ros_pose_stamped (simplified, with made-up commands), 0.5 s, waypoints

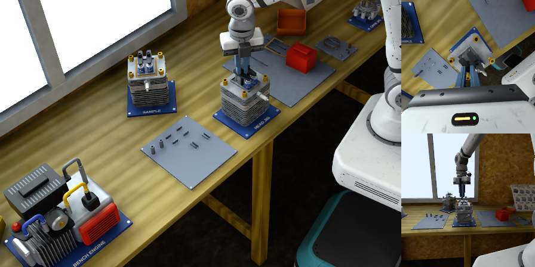R 475 174 188, 0 0 -100, -73 -69 0, 9. Base. Camera -150 1203 1247, 41 -53 -74, -83 -56 -6
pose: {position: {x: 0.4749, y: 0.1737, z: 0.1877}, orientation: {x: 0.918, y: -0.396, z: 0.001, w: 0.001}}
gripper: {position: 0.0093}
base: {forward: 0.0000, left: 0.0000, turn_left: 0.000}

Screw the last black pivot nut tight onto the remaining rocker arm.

pose: {position: {x: 0.4742, y: 0.1743, z: 0.1884}, orientation: {x: 0.546, y: -0.838, z: 0.000, w: -0.002}}
gripper: {position: 0.0064}
base: {forward: -0.0002, left: 0.0000, turn_left: 0.000}
